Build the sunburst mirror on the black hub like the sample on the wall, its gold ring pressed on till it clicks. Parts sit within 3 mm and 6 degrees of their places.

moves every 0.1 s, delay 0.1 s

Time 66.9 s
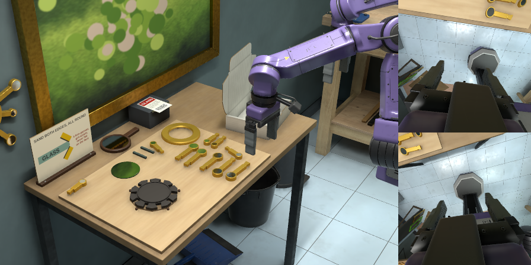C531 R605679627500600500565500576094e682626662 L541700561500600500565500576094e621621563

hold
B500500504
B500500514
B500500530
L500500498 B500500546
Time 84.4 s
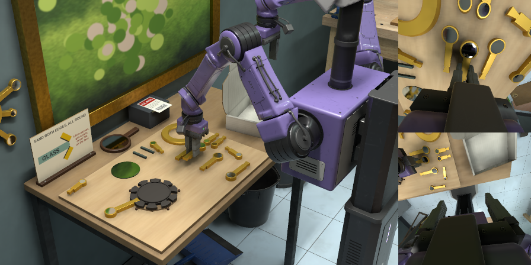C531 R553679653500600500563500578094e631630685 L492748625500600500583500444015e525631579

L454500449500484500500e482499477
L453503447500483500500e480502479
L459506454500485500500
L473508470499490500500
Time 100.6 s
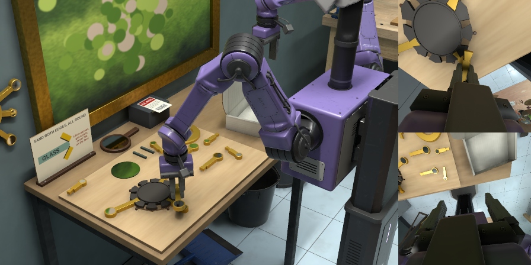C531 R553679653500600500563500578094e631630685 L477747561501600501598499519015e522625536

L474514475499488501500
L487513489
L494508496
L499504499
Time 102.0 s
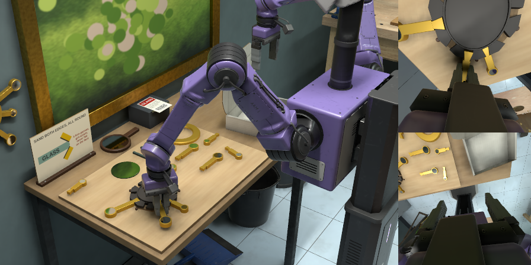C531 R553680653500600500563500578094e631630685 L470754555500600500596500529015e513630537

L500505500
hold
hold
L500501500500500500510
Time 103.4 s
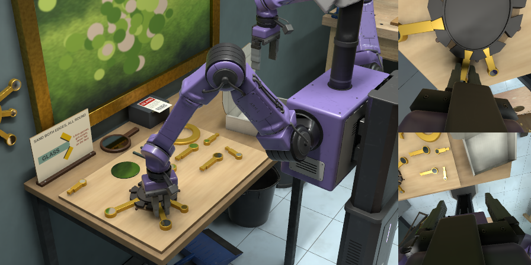C531 R553680653500600500563500578094e631630685 L470752555500600500596500529021e517628536

L515485528500511500511
L525494547500519500500
L533498561500525500500
L538500571500529499500
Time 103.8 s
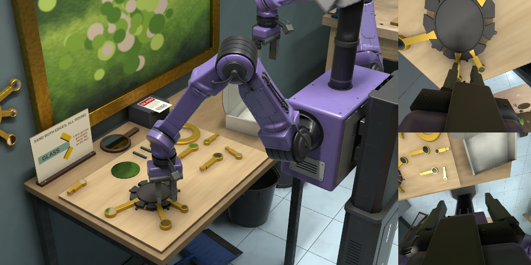C531 R553679653500600500563500578094e631630685 L476746566500600500599500514032e521625541

L540500574500531499500
L541500575500531499500
L541500574501531500500
L541500574501531500500
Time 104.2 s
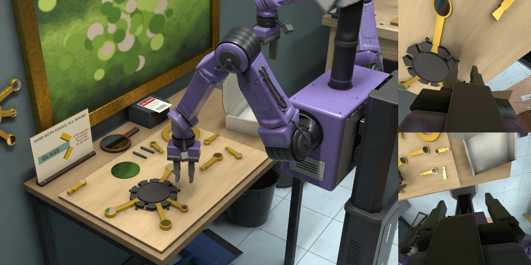C531 R553679653500600500563500578094e631630685 L491746591500600499597500477032e522624554

L539501572501530499500
L534504562501525499500
L526507549502519499500
L516508529502512500500
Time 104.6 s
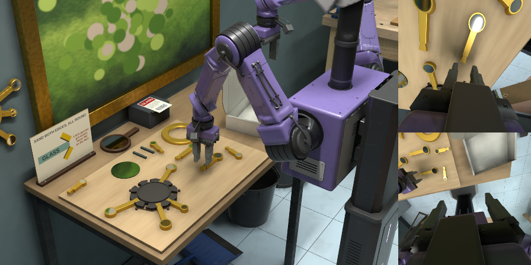C531 R553680653500600500563500578094e631630685 L504747614500600499584500446032e522627567

L507507515
L502505504
hold
hold
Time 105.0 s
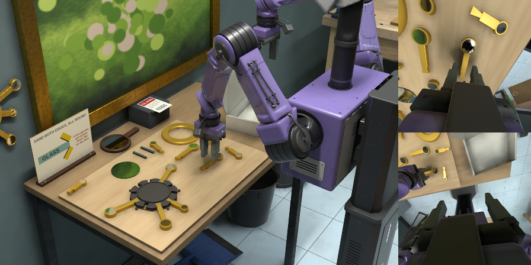C531 R553679653500600500563500578094e631630685 L507749620500600500580500439032e522629570

hold
L500505500
L500510500
L500517500
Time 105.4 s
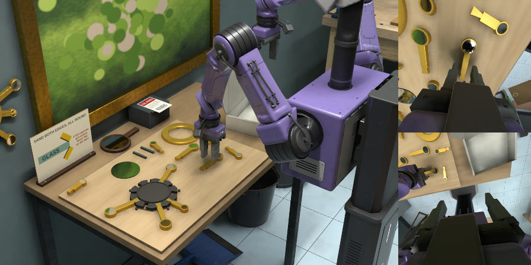C531 R553679653500600500563500578094e631630685 L507751620500600500580500439032e521629571

L500519501
L500514500
hold
hold
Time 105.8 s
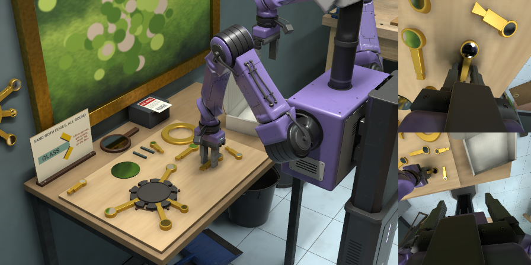C531 R553680653500600500563500578094e631630685 L507756620500600500580500439032e520632574

hold
L500500500500500500468
hold
hold
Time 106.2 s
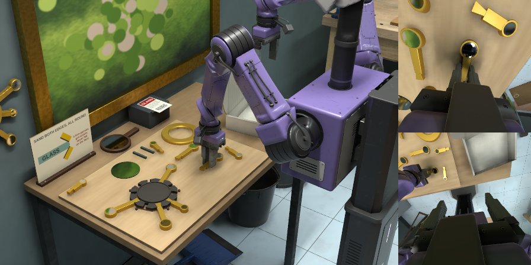C531 R553679653500600500563500578094e631630685 L507756620500600500580500439015e520632574

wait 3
L501496500
L500490500
L500481499
L499475497500502500500
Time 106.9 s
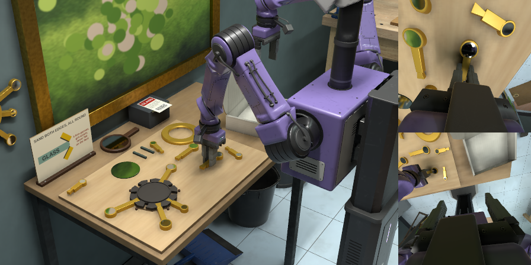C531 R553680653500600500563500578094e631630685 L507753620500600500580500440015e521630572

L494479486500509500500
L487487471499519500500
L478495451499531500500
L471499436499540500500
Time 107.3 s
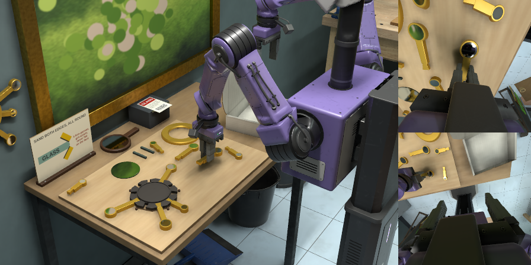C531 R553680653500600500563500578094e631630685 L503747612500600500566500425015e518628560

L467500426500546500500
L468502425500547500500
L473505434499542500500
L479508448499534500500
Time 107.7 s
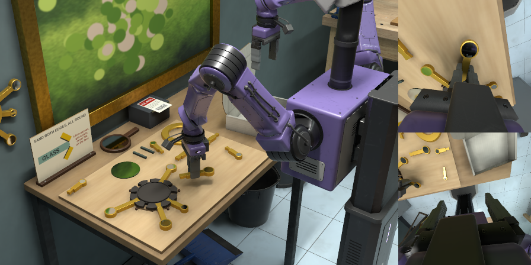C531 R553679653500600500563500578094e631630685 L492748586501600501517501402015e512633531

L486510468499521501500
L493510484499511501500
hold
L499503499
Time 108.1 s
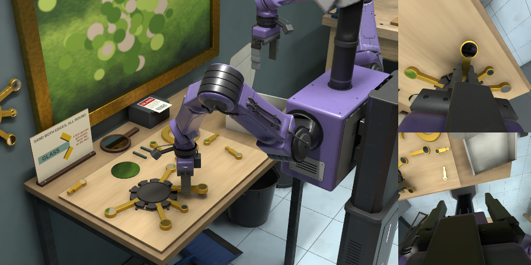C531 R553680653500600500563500578094e631630685 L488751578500600500498500400015e510636523

hold
L500500500
hold
hold
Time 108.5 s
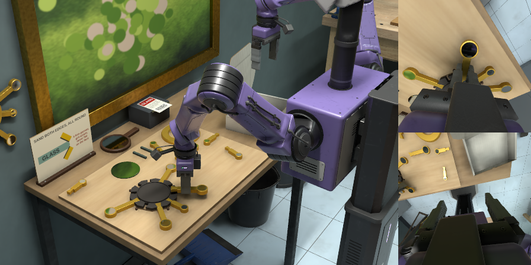C531 R553679653500600500563500578094e631630685 L488751578500600500498500400015e510636524

hold
L500501500
L500502500
L499504500
L500507500
L500509500
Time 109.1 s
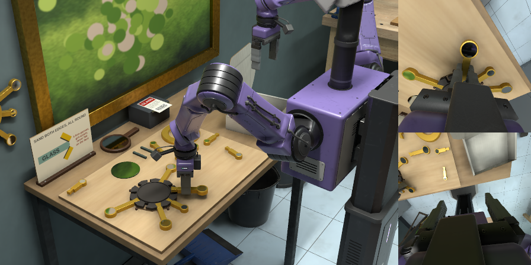C531 R553679653500600500563500578094e631630685 L488752578500600500498500400015e509637524

L500510500
L500508500
L500505500
L500502500
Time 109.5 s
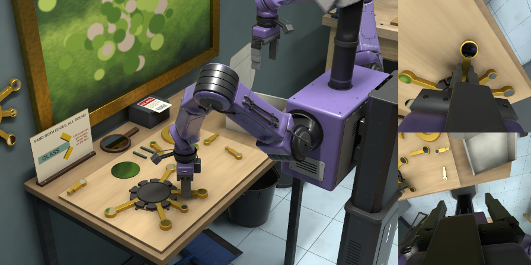C531 R553680653500600500563500578094e631630685 L488756578500600500498500400015e508638526

hold
hold
L500500500500500500510
L500500500500500500506
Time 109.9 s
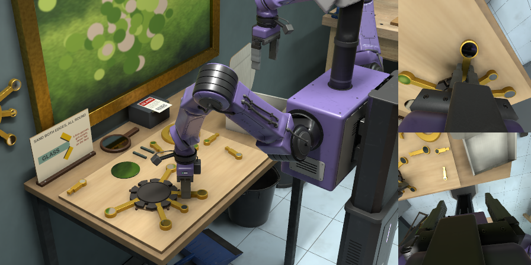C531 R553679653500600500563500578094e631630685 L488756578500600500498500400026e508638526

hold
hold
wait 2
L500495500
L500490500
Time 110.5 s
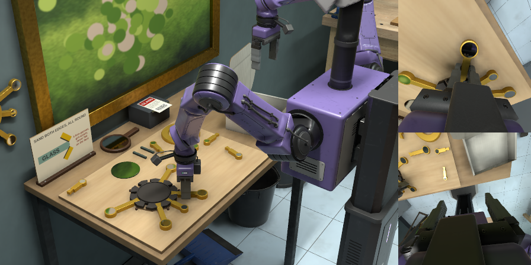C531 R553680653500600500563500578094e631630685 L488756578500600500498500400021e508638526

L501480501
L503474503500501500500
L509477513500506500500
L517485526500512500511
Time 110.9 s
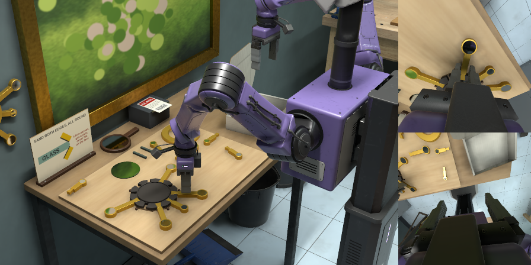C531 R553679653500600500563500578094e631630685 L489748579500600500496500400021e512635523

L529494544499519500500
L538498558499525500500
L544500567500529499500
L546500571501531499500
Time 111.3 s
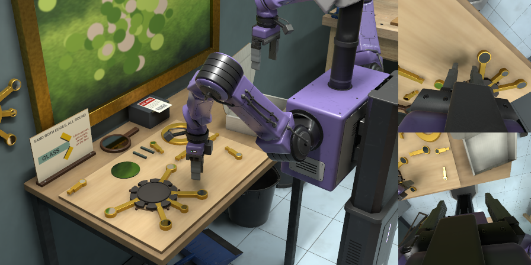C531 R553680653500600500563500578094e631630685 L501746597499600499469499405032e509633537

L547500571501531499500
L548501571501531499500
L547501569501530499500
L545502565501528499500
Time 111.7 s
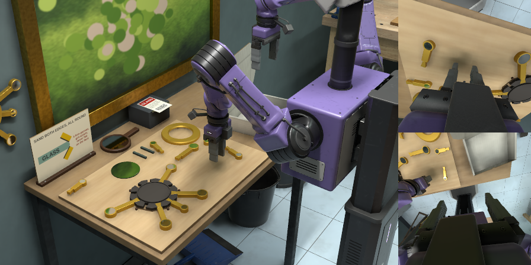C531 R553679653500600500563500578094e631630685 L518746621500600499436499423032e508636560

L535505551501522499500
L524508535501515499500e500515532
L512508518e498511517
L504506508502503500500
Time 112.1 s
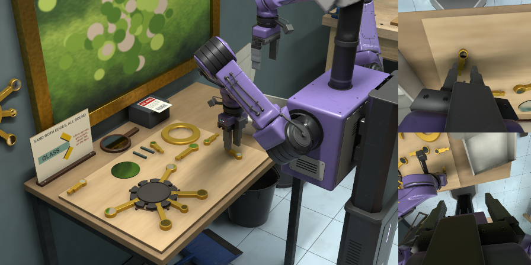C531 R553680653500600500563500578094e631630685 L528749636500600499421499438032e509641574

hold
hold
hold
L500505500
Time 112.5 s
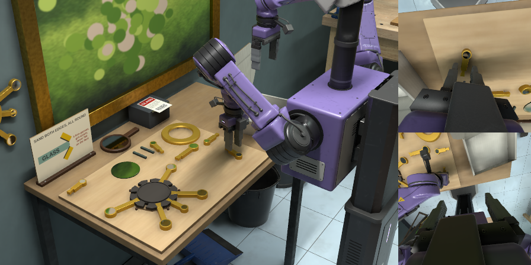C531 R553679653500600500563500578094e631630685 L528749636500600500421500439032e509641574

L500510500500499500500
L500517500
L500519500
L500515500
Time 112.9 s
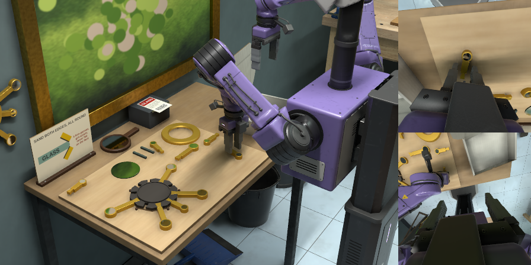C531 R553679653500600500563500578094e631630685 L528754636500600500421500438032e509643577

hold
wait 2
L500500499500500500468
hold
hold
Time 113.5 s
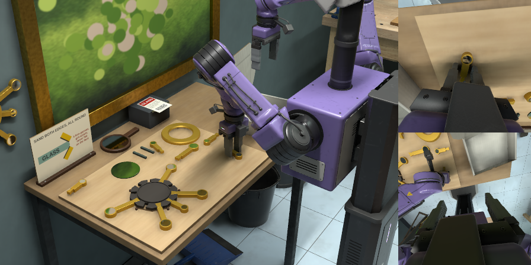C531 R553680653500600500563500578094e631630685 L528756636500600500421500438032e509644578

hold
hold
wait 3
L500495500
L500489500
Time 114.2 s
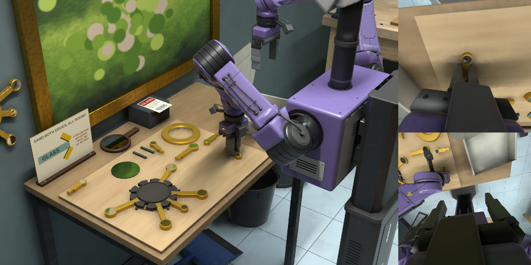C531 R553680653500600500563500578094e631630685 L528756636500600500421500438015e509644578

L500479500
L498474498500498500500
L489478489500489500500
L478487477500478500500
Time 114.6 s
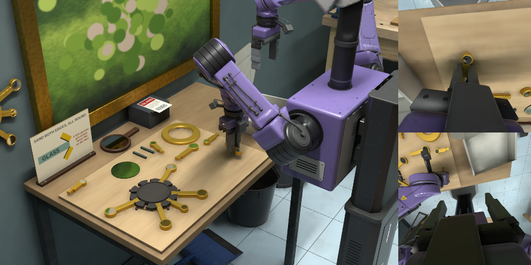C531 R553680653500600500563500578094e631630685 L528749636500600500422500437015e509640573

L462495462499464500500
L450498451499454500500
L442499443499447500500
L441500440500444500500
